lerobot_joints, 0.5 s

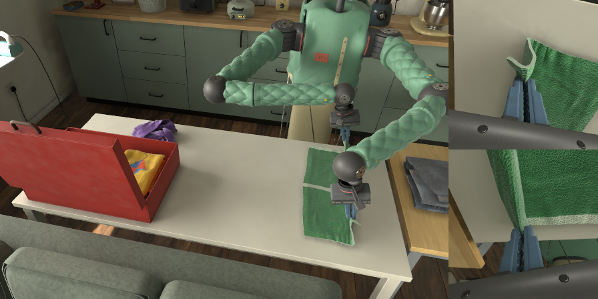R joints 82 29 -83 122 84 -81 92, 583 78 902, 0 26 -97, 1 -97 -26, 4. L joints 93 13 -97 57 84 -96 44, 1004 68 902, 0 26 -97, 0 -97 -26, 4. Torso joints 574. Base. Camera 1766 -191 1739, -76 -16 -64, -21 98 1
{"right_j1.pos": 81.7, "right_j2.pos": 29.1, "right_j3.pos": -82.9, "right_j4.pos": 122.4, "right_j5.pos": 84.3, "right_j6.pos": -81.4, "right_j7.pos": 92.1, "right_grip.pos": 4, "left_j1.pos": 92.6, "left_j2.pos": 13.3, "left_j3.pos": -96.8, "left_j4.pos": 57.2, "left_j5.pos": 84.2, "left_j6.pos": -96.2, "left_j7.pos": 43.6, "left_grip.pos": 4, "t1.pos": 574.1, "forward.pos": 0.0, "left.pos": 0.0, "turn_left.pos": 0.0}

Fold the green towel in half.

{"right_j1.pos": 78.6, "right_j2.pos": 36.5, "right_j3.pos": -81.7, "right_j4.pos": 125.8, "right_j5.pos": 83.6, "right_j6.pos": -75.8, "right_j7.pos": 87.6, "right_grip.pos": 2, "left_j1.pos": 92.2, "left_j2.pos": 6.8, "left_j3.pos": -99.1, "left_j4.pos": 51.9, "left_j5.pos": 81.6, "left_j6.pos": -98.9, "left_j7.pos": 44.0, "left_grip.pos": 1, "t1.pos": 574.8, "forward.pos": 0.0, "left.pos": 0.0, "turn_left.pos": 0.0}
